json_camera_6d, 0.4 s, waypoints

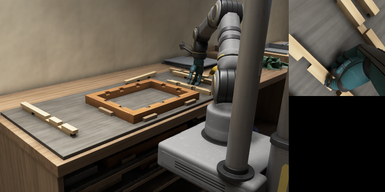R 208 -57 1350, -45 87 -18, 53 43 74, 23, tips 12 22 105, 18 57 106, 3 57 106. Base. Camera 415, 2 -95 -32
{"arm": {"position": [0.208, -0.057, 1.350], "rotation": [-0.720, -0.237, 0.653, 0.527, 0.425, 0.736], "gripper": 0.023, "thumb": [0.012, 0.022, 0.105], "index": [0.018, 0.057, 0.106], "middle": [0.003, 0.057, 0.106]}, "base": [0.000, 0.000, 0.000]}

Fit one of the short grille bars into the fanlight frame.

{"arm": {"position": [0.215, -0.075, 1.352], "rotation": [-0.720, -0.240, 0.652, 0.590, 0.284, 0.756], "gripper": 0.024, "thumb": [0.012, 0.022, 0.105], "index": [0.018, 0.057, 0.106], "middle": [0.004, 0.057, 0.106]}, "base": [0.000, 0.000, 0.000]}
